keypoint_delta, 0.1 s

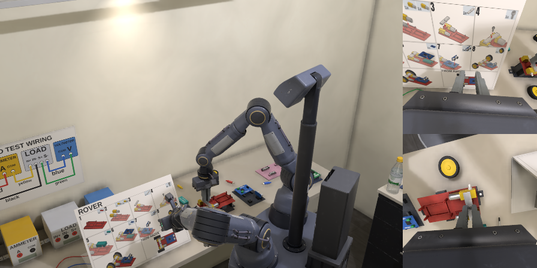R 5 1124 1488, 1 100 0, -89 1 -46, 8. L -152 1063 1262, -40 64 66, 85 -1 52, 23. Base. Camera 1232, -1 47 88, 100 1 0

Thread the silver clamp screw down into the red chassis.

R501501500506499487491499512 L500500500500500500500500500 B500500500
